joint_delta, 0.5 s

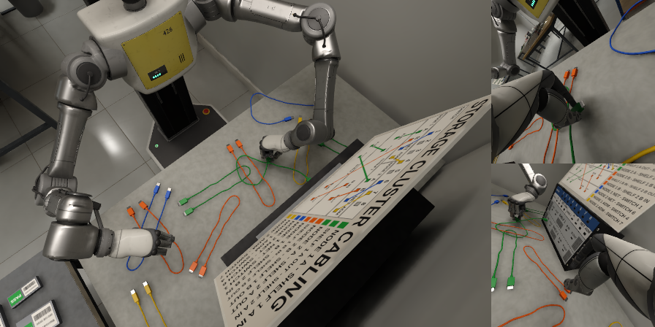R joints 30 54 6 112 85 -83 -10, 620 -353 192, 13 22 -97, 67 70 25, 14, tips 15 29 134, 16 72 136, 7 47 80, -11 43 72. L joints 87 47 -106 78 -33 67 49, 582 101 39, 11 -18 -98, 86 51 0, 4, tips 16 -36 134, 17 -65 136, 7 -48 68, -11 -46 60. Torso joints 597. Base. Camera 830 -220 941, -29 24 -93, 65 76 -1

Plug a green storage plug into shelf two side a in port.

R500500500501500500501500t500500500i500500500m500500500r500500500 L529553514532496551484496t502487496i503513496m500500500 B500500500
